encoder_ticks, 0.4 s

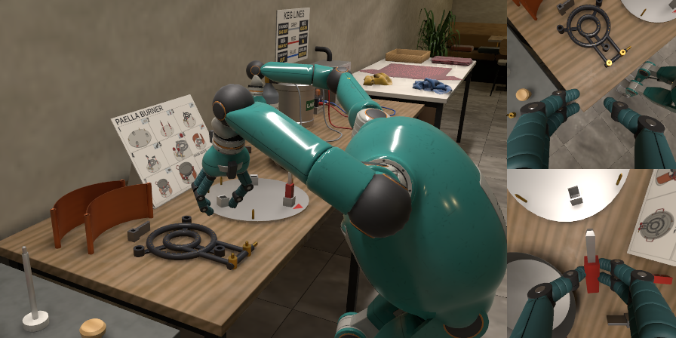R joints 128 99 -95 80 116 -92 4, 509 -471 131, 0 18 -98, 100 6 1, 13, tips 0 -15 145, 12 16 146, -12 16 146. L joints 120 122 -62 117 -52 90 -115, 386 359 235, 19 -30 -94, -84 -55 0, 34, tips 0 26 146, 12 -25 146, -12 -25 147. Torso joints 348. Base. Camera 121 1247 650, 20 -92 -34, -97 -22 1
3501,3180,971,2959,3368,1005,2095,13,0,-15,145,12,16,146,-12,16,146,3414,3431,1338,3380,1451,3075,737,34,0,26,146,12,-25,146,-12,-25,147,348,0,0,2048

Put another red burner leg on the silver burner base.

3508,3108,949,2858,3458,899,1757,0,0,15,127,12,-8,136,-12,-9,134,3414,3431,1337,3380,1452,3075,736,34,0,27,146,12,-25,146,-12,-25,147,348,0,0,2048
